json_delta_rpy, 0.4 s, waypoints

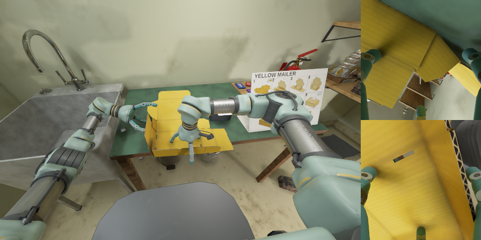R 450 -98 12, 5 0 -100, -52 85 -2, 142, tips 0 -82 147, 71 41 146, -71 41 147. L 582 67 82, -20 -93 -29, 56 13 -82, 138, tips 0 78 147, 65 -38 147, -68 -39 147. Base. Head -9 43. Camera 104 -11 520, 72 -11 -69, -15 -99 0

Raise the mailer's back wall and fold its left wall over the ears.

{"right": {"position": {"x": -3.2, "y": -2.0, "z": -15.0}, "rotation": {"roll": -0.2, "pitch": 2.9, "yaw": 0.4}, "grip": 0.94, "thumb": {"thumb_x": 0.0, "thumb_y": 4.9, "thumb_z": 1.9}, "index": {"index_x": -0.6, "index_y": -0.6, "index_z": 0.4}, "middle": {"middle_x": 7.9, "middle_y": 1.0, "middle_z": 2.4}}, "left": {"position": {"x": -9.7, "y": -21.8, "z": 4.9}, "rotation": {"roll": -5.7, "pitch": 0.2, "yaw": -6.0}, "grip": 0.99, "thumb": {"thumb_x": 0.0, "thumb_y": 0.9, "thumb_z": 0.1}, "index": {"index_x": 2.3, "index_y": -1.3, "index_z": 0.0}, "middle": {"middle_x": -0.9, "middle_y": -0.3, "middle_z": 0.1}}, "base": {"forward": 0.0, "left": 0.1, "turn_left": 0.0}}
